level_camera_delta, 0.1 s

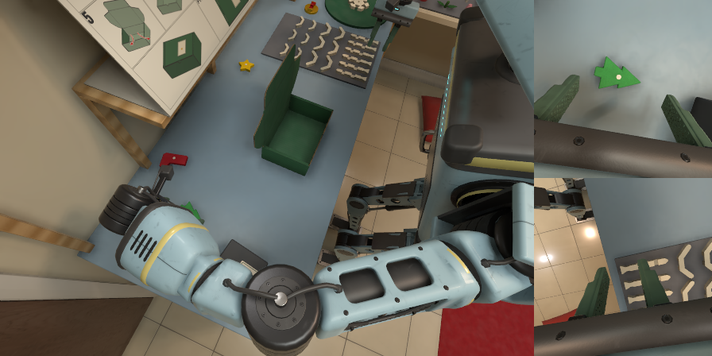R 371 533 706, -9 98 -18, -92 -1 39, 36. L -186 641 192, 17 95 27, 86 -1 -51, 102. Base. Camera 726, 4 91 41, 100 -5 0

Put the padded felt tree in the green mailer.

R499500500 L501535509500500500500 B500500500
